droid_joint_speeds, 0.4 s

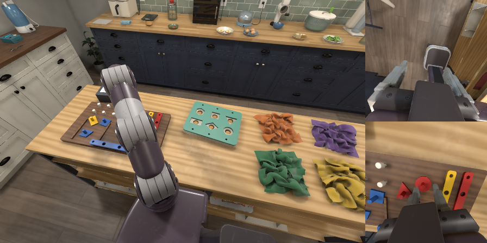R joints 53 45 11 75 -5 41 21, 366 -614 103, 4 -15 -99, -94 -33 1, 36. L joints 10 0 15 130 0 36 -10, 317 231 186, 0 0 -100, 0 -100 0, 94. Torso joints 722. Base. Head -78 51. Camera -42 -76 752, 13 -61 -78, -98 -21 0

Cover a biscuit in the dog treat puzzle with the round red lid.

[-0.04, 0.07, 0.00, -0.06, 0.00, 0.01, 0.04, 0.62, 0.00, 0.00, 0.00, 0.00, 0.00, 0.00, 0.00, 0.00, 0.000, 0.000, 0.000, 0.000, 0.00, 0.00]
